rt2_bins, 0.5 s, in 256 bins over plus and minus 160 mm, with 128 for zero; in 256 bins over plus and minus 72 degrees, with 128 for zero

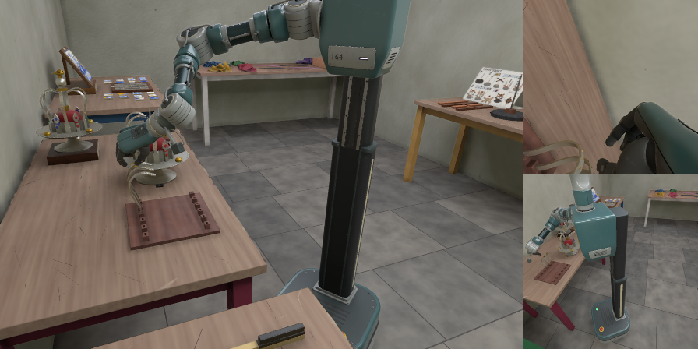R 515 -450 927, -22 -54 -81, 89 -46 7, 9, tips 15 30 124, 15 64 125, 7 44 74, -10 40 66, -22 39 60. Base. Camera 1093 364 1308, -77 -49 -40, -55 84 3

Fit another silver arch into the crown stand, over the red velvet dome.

0 140 135 93 128 128 123 233 128 128 128 128 128 128 128 128 128 128 128 128 128 128 128 128 128 128
